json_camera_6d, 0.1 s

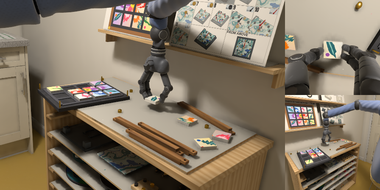R 52 5 1287, -6 94 33, -76 -26 60, 53, tips 0 -38 176, 15 37 178, -15 37 178. Base. Camera 493, 7 -94 -33
{"arm": {"position": [0.052, 0.005, 1.287], "rotation": [-0.647, 0.218, -0.731, -0.760, -0.259, 0.596], "gripper": 0.053, "thumb": [0.000, -0.038, 0.176], "index": [0.015, 0.037, 0.178], "middle": [-0.015, 0.037, 0.178]}, "base": [0.000, 0.000, 0.000]}

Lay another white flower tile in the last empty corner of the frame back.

{"arm": {"position": [0.019, 0.000, 1.285], "rotation": [-0.431, 0.271, -0.861, -0.900, -0.191, 0.391], "gripper": 0.038, "thumb": [0.000, -0.026, 0.174], "index": [0.015, 0.028, 0.176], "middle": [-0.015, 0.028, 0.176]}, "base": [0.000, 0.000, 0.000]}
